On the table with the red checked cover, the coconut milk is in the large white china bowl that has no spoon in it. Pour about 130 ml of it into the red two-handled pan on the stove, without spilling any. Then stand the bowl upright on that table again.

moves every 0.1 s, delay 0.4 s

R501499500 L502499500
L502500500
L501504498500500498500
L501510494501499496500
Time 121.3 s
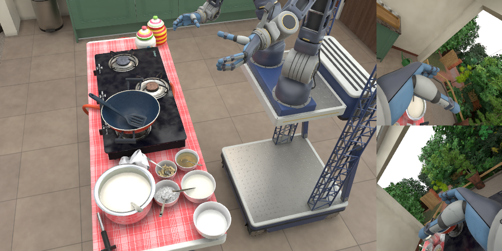C546 R499698593495491401400498505081t513490603i518589604m503590605r489590602e559632633 L523638460400494501503470595080t513510603i518411604m503411605r489410602e620617547

L502517490501498493500
L504525486501497490500
L505533483501496486500
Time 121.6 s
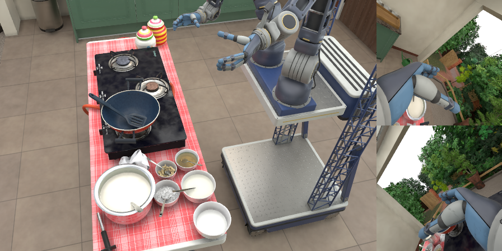C546 R499698593495491401400498505081t513490603i518589604m503590605r489590602e559632633 L523638460400494501503470595080t513510603i518411604m503411605r489410602e620617547

L507539480501496483500
L510544477501496481500
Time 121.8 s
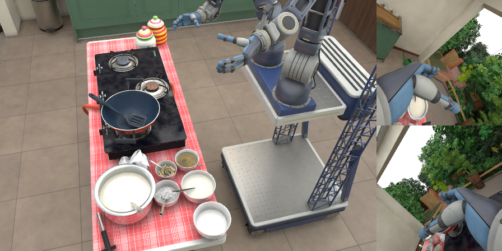C546 R499698593495491401400498505081t513490603i518589604m503590605r489590602e559632633 L523640459400497501501470595080t513510603i518411604m503411605r489410602e619617546

L513549474500495479500
L517552473499494476500
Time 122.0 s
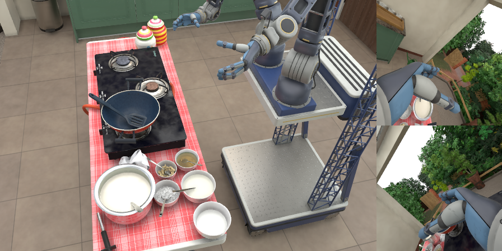C546 R499698593495491401400498505081t513490603i518589604m503590605r489590602e559632633 L523646456400505499497469595080t513510603i518411604m503411605r489410602e618617544

L522555472498495474500
L526556470497495473500
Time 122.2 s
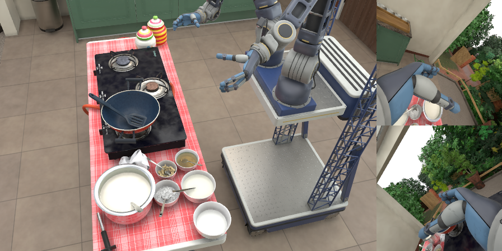C546 R499698593495491401400498505081t513490603i518589604m503590605r489590602e559632633 L525655452402517496491469595080t513510603i518411604m503411605r489410602e616616540

L530556469496495472500
L532553469494496471500
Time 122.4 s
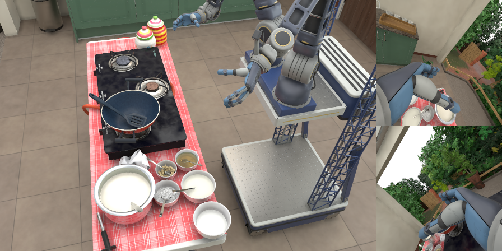C546 R499698593495491401400498505081t513490603i518589604m503590605r489590602e559632633 L527666446405532492483471594080t513510603i518411604m503411605r489410602e613616535

L533550469492498470500
L533546468490500470500
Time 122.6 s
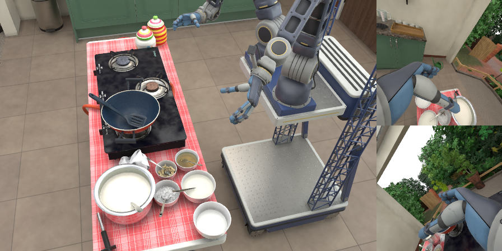C546 R499698593495491401400498505081t513490603i518589604m503590605r489590602e559632633 L532678440413549488474476594080t513510603i518411604m503411605r489410602e610616530

L532542469489502471500
L528539470488505473500
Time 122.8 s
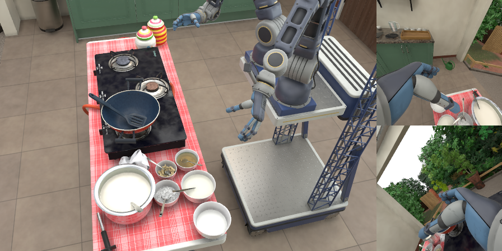C546 R499698593495491401400498505081t513490603i518589604m503590605r489590602e559632633 L538691433426565484467485593080t513510603i518411604m503411605r489410602e606616523

L523536472487508474500
L516533474486510476500
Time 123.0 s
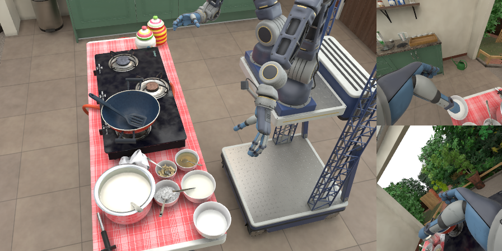C546 R499698593495491401400498505081t513490603i518589604m503590605r489590602e559632633 L546702427442579479463497593080t513510603i518411604m503411605r489410602e601618515

L509530477485512479500
L503530481485515482500
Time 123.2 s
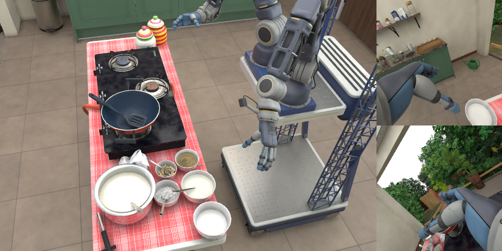C546 R499698593495491401400498505081t513490603i518589604m503590605r489590602e559632633 L553712420460588473465513593080t513510603i518411604m503411605r489410602e597620507

L497530486487518484500
L491530492488520487500
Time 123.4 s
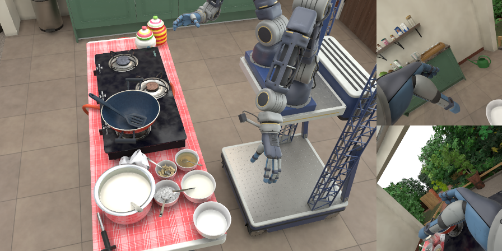C546 R499698593495491401400498505081t513490603i518589604m503590605r489590602e559632633 L558720413476591467475527593080t513510603i518411604m503410605r489410602e593624499

L486531498489521491500e485529471
L483532505491522494500e485530473
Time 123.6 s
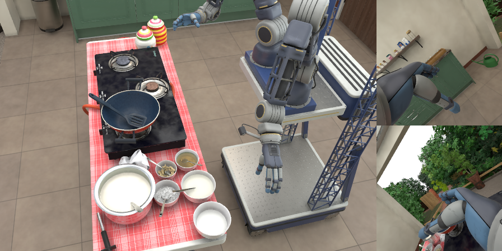C546 R499698593495491401400498505081t513490603i518589604m503590605r489590602e559632633 L561726408488590459488540591080t513510603i518411604m503410605r489410602e589629491

L481531510493522496500e487529475
L481530515494522499500e490529476
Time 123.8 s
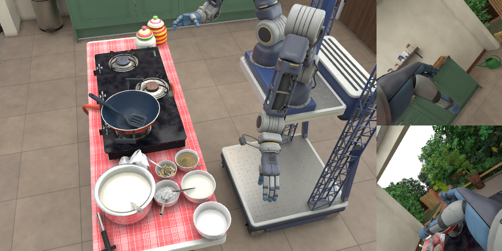C546 R499698593495491401400498505081t513490603i518589604m503590605r489590602e559632633 L560733404493587451505549587080t513510603i518411604m503410605r489410602e586634484

L482529520496521501500e491529479
L484527523498520503500e493527481
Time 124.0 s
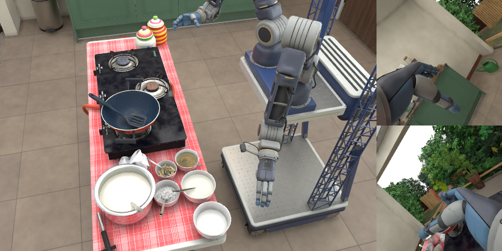C546 R499698593495491401400498505081t513490603i518589604m503590605r489590602e559632633 L557740403491583445522555581080t513510603i518411604m503410605r489410602e583640477

L486524525500519504500e494525484
L488522525501517504500
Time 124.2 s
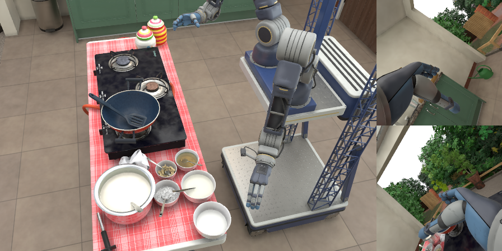C546 R499698593495491401400498505081t513490603i518589604m503590605r489590602e559632633 L553746405485581443537558573080t513510603i518411604m503410605r489410602e580646472

L490519525501515504500
L493515523502513505500
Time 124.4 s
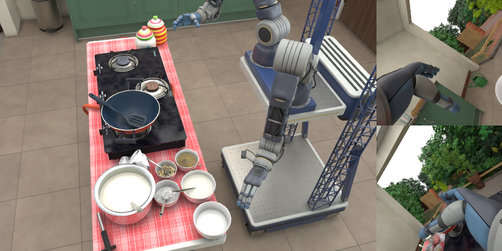C546 R499698593495491401400498505081t513490603i518589604m503590605r489590602e559632633 L548753409476579443547560564080t513510603i518411604m503410605r489410602e578653467

L495512521502510505500
L496509517502508504500e496513495
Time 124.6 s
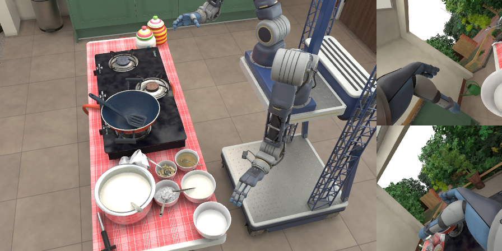C546 R499698593495491401400498505081t513490603i518589604m503590605r489590602e559632633 L545758414466578447554562557080t513510603i518411604m503410605r489410602e577658464

L498506513502506503500e496509497
L499503508501504502500
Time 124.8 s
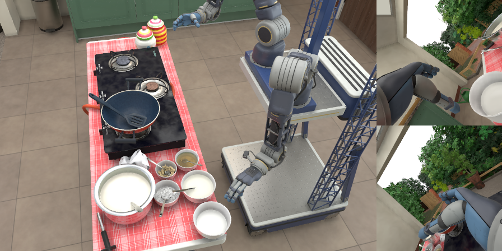C546 R499698593495491401400498505081t513490603i518589604m503590605r489590602e559632633 L542763420458577452558563551080t513510603i518411604m503410605r489410602e576663461

L500501504
L500500502500501500500
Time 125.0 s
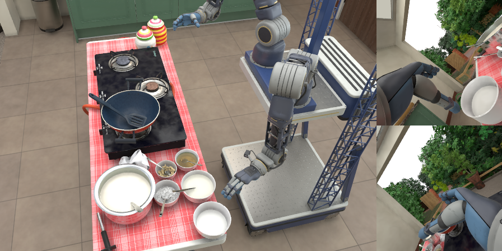C546 R499698593495491401400498505081t513490603i518589604m503590605r489590602e559632633 L541765425452576457560565547080t513510603i518411604m503410605r489410602e576666459

hold
L501499500
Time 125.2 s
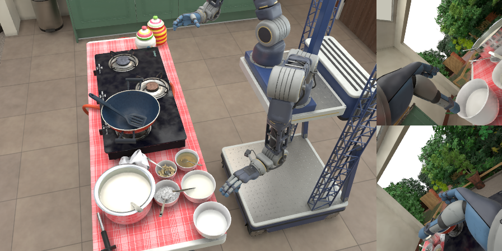C546 R499698593495491401400498505081t513490603i518589604m503590605r489590602e559632633 L540767428448576460561565545080t513510603i518411604m503410605r489410602e575669458

hold
hold
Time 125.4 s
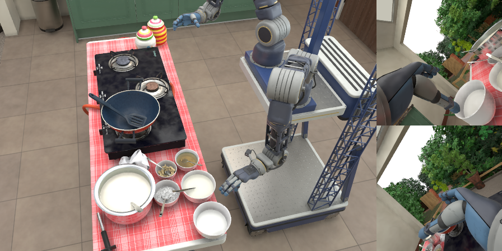C546 R499698593495491401400498505081t513490603i518589604m503590605r489590602e559632633 L539767429447575461561566544080t513510603i518411604m503410605r489410602e575669458

hold
L502498500
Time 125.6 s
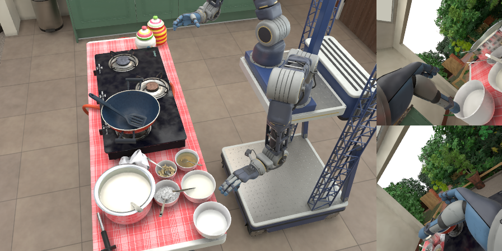C546 R499698593495491401400498505081t513490603i518589604m503590605r489590602e559632633 L539768429447576462561566544080t513510603i518411604m503410605r489410602e575669458

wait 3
L500503500501500499500t500489501i500511501m500512500r500512500
L500508499501500498500i500512501
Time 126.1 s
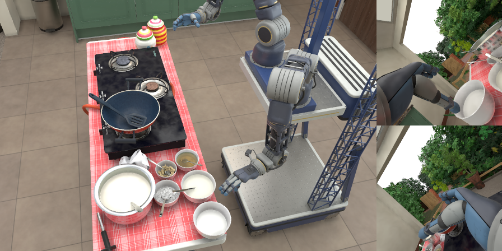C546 R499698593495491401400498505081t513490603i518589604m503590605r489590602e559632633 L540767429447576462561566544080t513510603i518411604m503410605r489410602e575669458

L500516498502500497500t500487500i500512500m500512500r500511500
L499524497504500495500t500489500i500511500m500512500r500512500
L499531497505500493500t500488500i500511500m500512500r500512500
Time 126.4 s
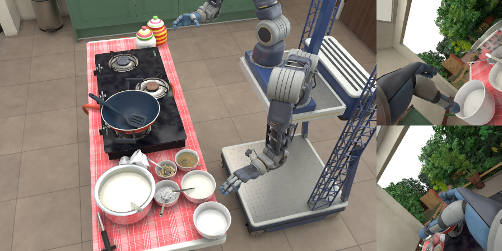C546 R499698593495491401400498505081t513490603i518589604m503590605r489590602e559632633 L540767429447576461561566544080t513510603i518411604m503410605r489410602e575669458

L499534496505500493500t500490500i500505500m500503500r500507500
L498532496504500495500t500496500i500503500m500504500r500503500
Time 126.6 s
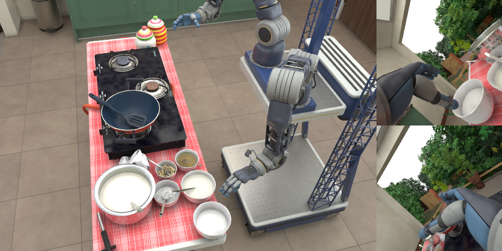C546 R499698593495491401400498505081t513490603i518589604m503590605r489590602e559632633 L539769428448577462562564545069t513502605i518421606m503420605r490419602e575670458

L498528497t500490499i500506499m500504499r500502500
L497525498t502477495i500515498m500509498
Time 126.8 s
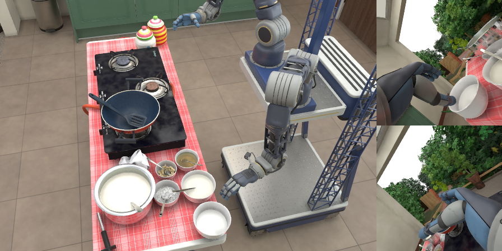C546 R499698593495491401400498505081t513490603i518589604m503590605r489590602e559632633 L539774428451579464564561546056t513495604i518427605m503426605r490425602e574673457

L497522498t500494500i500504500m500502500
L497519498t500509501i500495501m500498501
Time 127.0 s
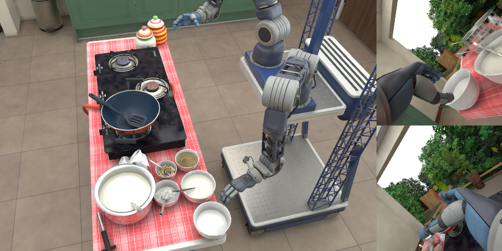C546 R499698593495491401400498505081t513490603i518589604m503590605r489590602e559632633 L539782427455583467567556549043t513489605i518433605m503432605r490432602e572677456

L498517498t499514502
L499514499
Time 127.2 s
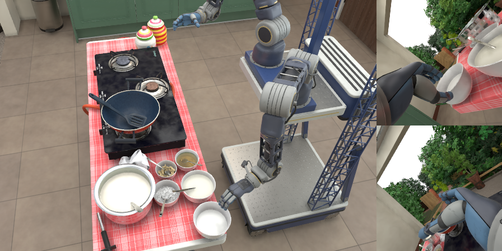C546 R499698593495491401400498505081t513490603i518589604m503590605r489590602e559632633 L538788426457585469569553550039t513486604i518434605m503433605r490433602e571683455

L499509499
L500504500
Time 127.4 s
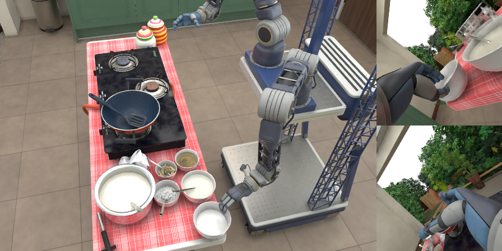C546 R499698593495491401400498505081t513490603i518589604m503590605r489590602e559632633 L538793426457585469569553550020t514473602i518443604m503438604r490434602e570688454

L500501500
hold
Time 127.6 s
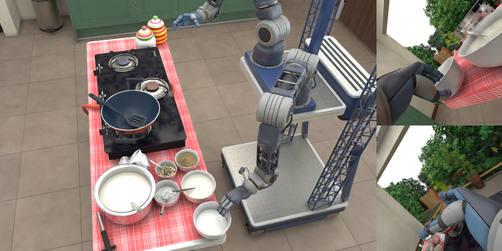C546 R499698593495491401400498505081t513490603i518589604m503590605r489590602e559632633 L537797425457585469569553550035t513484604i518436606m503435605r490434602e570692453

hold
Lt500494500i500506500m500505500r500505500
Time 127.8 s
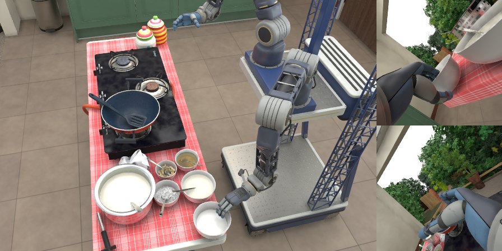C546 R499698593495491401400498505081t513490603i518589604m503590605r489590602e559632633 L537800425457585469568553550039t513486604i518435606m503434605r490434602e570694453

hold
Li500506500m500505500r500505500
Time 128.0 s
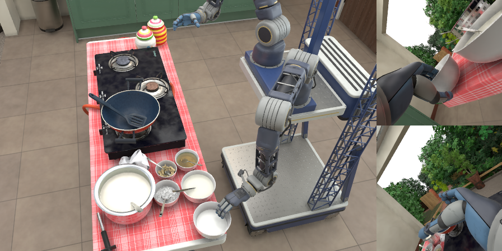C546 R499698593495491401400498505081t513490603i518589604m503590605r489590602e559632633 L536800425457585469568553550039t513487604i518435606m503434605r490434602e570694453

Lt500496500i500506500m500505500r500505500
Lt500496500i500506500m500505500r500505500
Lt500496500i500506500m500505500r500505500
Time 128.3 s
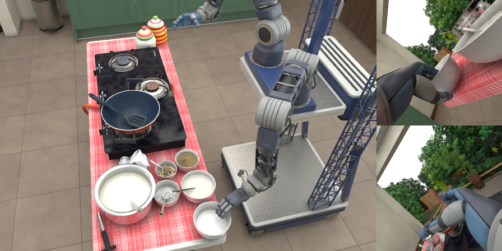C546 R499698593495491401400498505081t513490603i518589604m503590605r489590602e559632633 L536800425457585469569553550037t513485604i518436606m503435605r490435602e570694453

Lt500496500i500506500m500505500r500506500
Lt500496500i500506500m500505500r500506500
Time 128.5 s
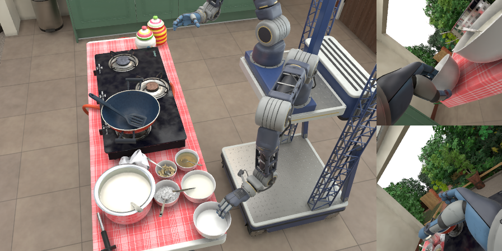C546 R499698593495491401400498505081t513490603i518589604m503590605r489590602e559632633 L536800425457585469569553550029t513481604i518440606m503439605r490439602e570694453

Lt500496500i500507500m500505500r500506500
Lt500495500i500507500m500506500r500506500
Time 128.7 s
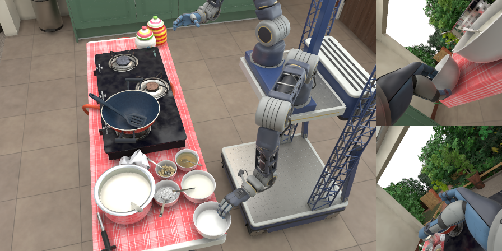C546 R499698593495491401400498505081t513490603i518589604m503590605r489590602e559632633 L536800425457585469569553550023t513479604i518444606m503442605r490442602e570694453

Lt500495500i500507499m500506500r500506500
Lt500495500i500505499m500506500r500506500
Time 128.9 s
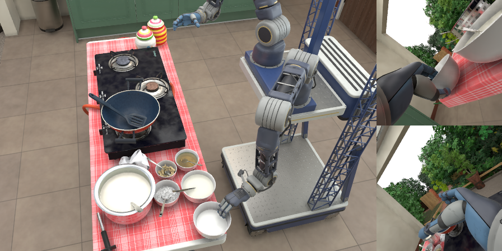C546 R499698593495491401400498505081t513490603i518589604m503590605r489590602e559632633 L536800425457585469569553550018t513477605i518448606m503445605r490445602e570694453

Lt500495500i500502499m500506500r500505500
Lt500494498i499505498m500502499r500506499
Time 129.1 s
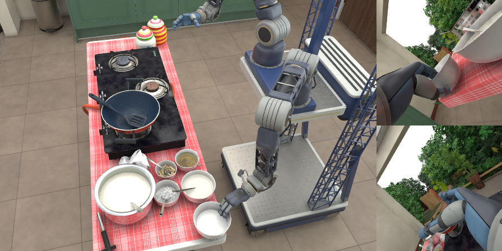C546 R499698593495491401400498505081t513490603i518589604m503590605r489590602e559632633 L536800425457585469569553550012t513475605i518451606m503448606r490449602e570694453

Lt502480491i499513494m500504496r501504498
Lt504469482i498519490m501507494r501507497
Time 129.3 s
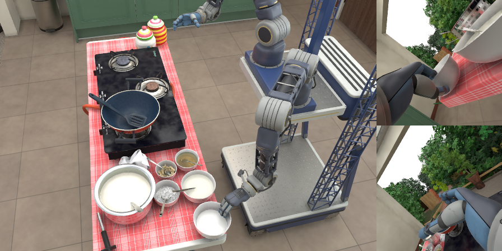C546 R499698593495491401400498505081t513490603i518589604m503590605r489590602e559632633 L536800425457585469568553550005t513472605i518455606m503452606r490453603e570694453

L501498500t505466480i497521489m501508495r501507497
L501495500500500500500
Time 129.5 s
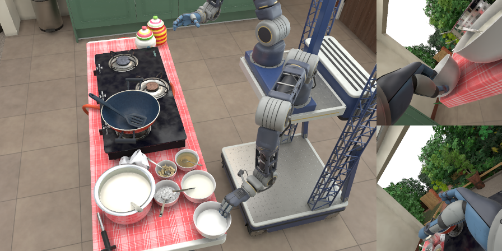C546 R499698593495491401400498505081t513490603i518589604m503590605r489590602e559632633 L536800425457585469569553550002t513471605i518456606m503456606r489455603e570694453

L501491500i497521489m499507497r501507497
L500483500m499506497
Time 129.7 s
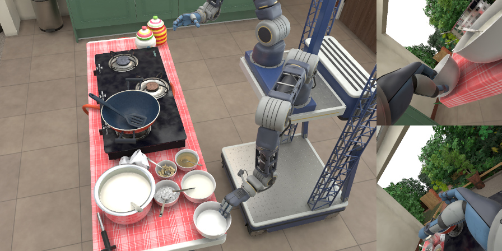C546 R499698593495491401400498505081t513490603i518589604m503590605r489590602e559632633 L536800425457585469569553550000t513469604i519458605m503457604r489456603e570694453

L500476500i498522488
L501474501
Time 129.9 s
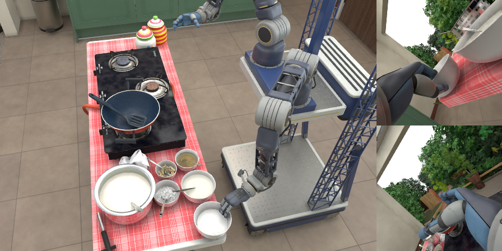C546 R499698593495491401400498505081t513490603i518589604m503590605r489590602e559632633 L536800425457585469569553550000t514468604i519458605m505458603r489456603e570694453

L501474501
L501479500
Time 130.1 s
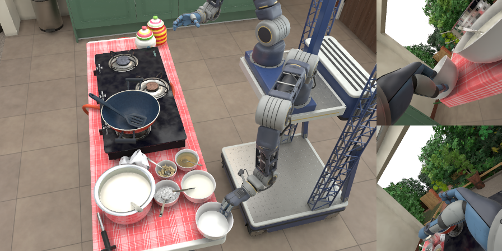C546 R499698593495491401400498505081t513490603i518589604m503590605r489590602e559632633 L537799425457585470569552550000t514468604i517458605m504459603r489459602e570693453

L501486500
L501493500
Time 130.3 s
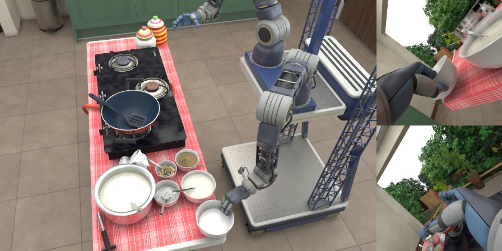C546 R499698593495491401400498505081t513490603i518589604m503590605r489590602e559632633 L536795425457585470569552550000t514468604i517458605m504459603r489459602e570688454

hold
Lt503467480m500504498
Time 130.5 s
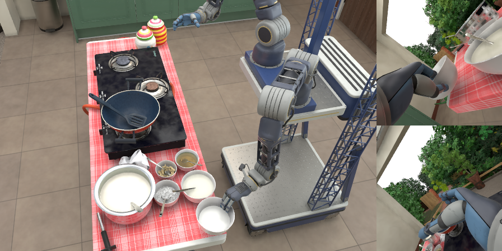C546 R499698593495491401400498505081t513490603i518589604m503590605r489590602e559632633 L536790425457585470569552550000t514468604i518458605m504459603r489459602e570683455

L501498500499500501500
hold
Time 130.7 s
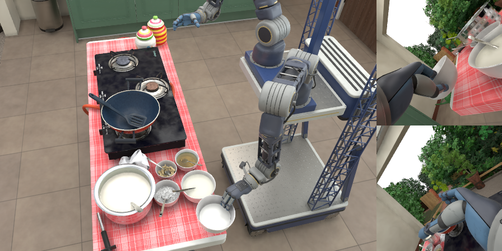C546 R499698593495491401400498505081t513490603i518589604m503590605r489590602e559632633 L536787425457585469569552550000t514468604i518458605m504459603r489459602e571680456

hold
L501494501
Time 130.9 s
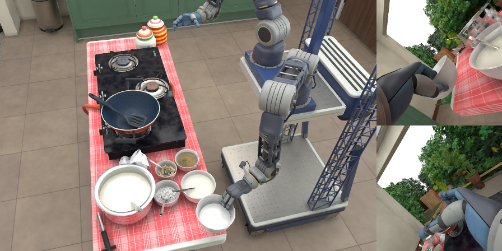C546 R499698593495491401400498505081t513490603i518589604m503590605r489590602e559632633 L536786425457585470569552550000t514468604i518458605m504459603r489459602e571680456

L501488501
L500478501499500500500
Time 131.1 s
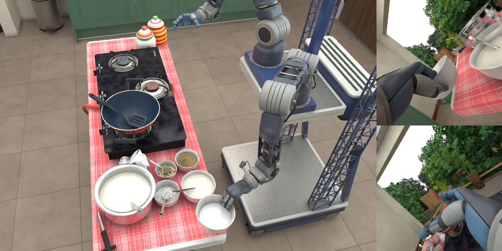C546 R499698593495491401400498505081t513490603i518589604m503590605r489590602e559632633 L536786425457585469569553550000t514468604i518458605m503459604r489459602e571680456

L500470501500500499500
L498460505500501499500
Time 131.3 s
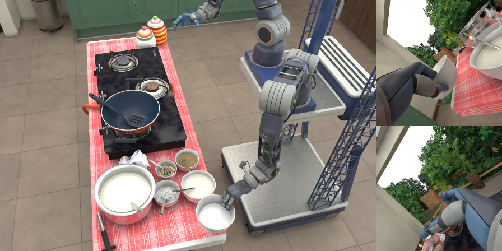C546 R499698593495491401400498505081t513490603i518589604m503590605r489590602e559632633 L536786425457585469569553550000t514468604i518458605m503459604r489459602e571680456

L495454510500502499500
L489453519500504500500
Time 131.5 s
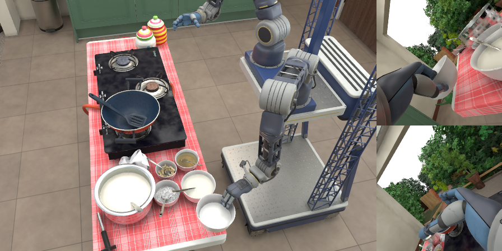C546 R499698593495491401400498505081t513490603i518589604m503590605r489590602e559632633 L537784425457585469569553550000t514468604i518458605m503459604r489459602e571678456

L485457527500505500500
L480464536500507500500
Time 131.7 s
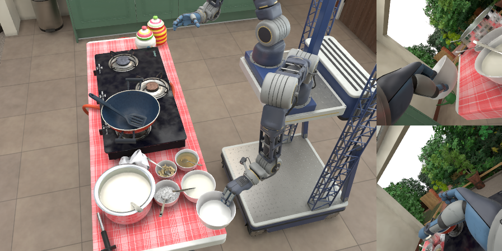C546 R499698593495491401400498505081t513490603i518589604m503590605r489590602e559632633 L536779425458586470569552550000t514468604i518458605m503459604r489459602e572672458

L477470541500508500500
L475473543500509500500
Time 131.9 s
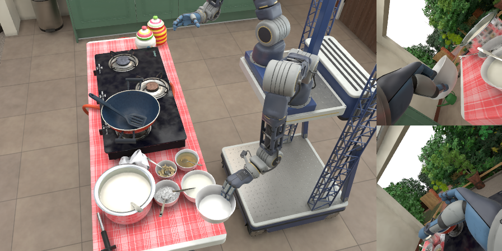C546 R499698593495491401400498505081t513490603i518589604m503590605r489590602e559632633 L535769427459586471571551549000t514468604i518458605m503459604r489459602e573663463

L474474543499509501500
L473476544499509501500
